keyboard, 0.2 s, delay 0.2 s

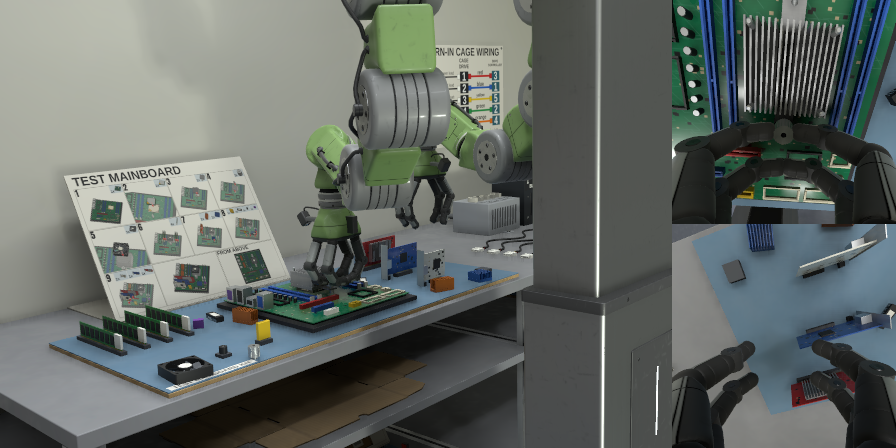R 178 279 1699, 0 100 0, -87 0 -48, 56, tips 19 -36 146, 18 36 147, -18 36 147, -18 -36 147. L -12 356 1453, 0 100 -1, 67 0 74, 12, tips 18 13 130, 18 -15 130, -18 -5 129, -18 5 129. Base. Camera 1258, -1 16 99, 100 4 0

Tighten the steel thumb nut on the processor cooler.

L> s1 x12
